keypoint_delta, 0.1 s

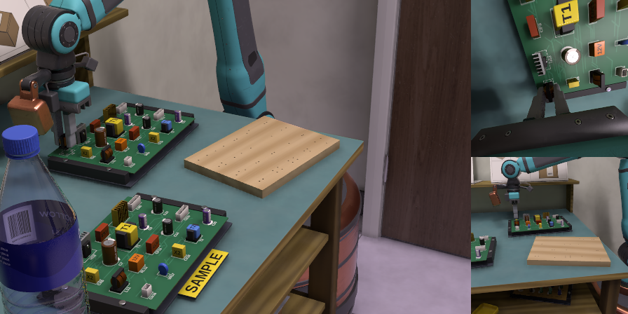R -346 682 1384, 0 100 0, 92 0 -40, 17. Camera 1582, -1 46 89, 100 2 0

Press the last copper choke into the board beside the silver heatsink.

R501510500514500494484500507
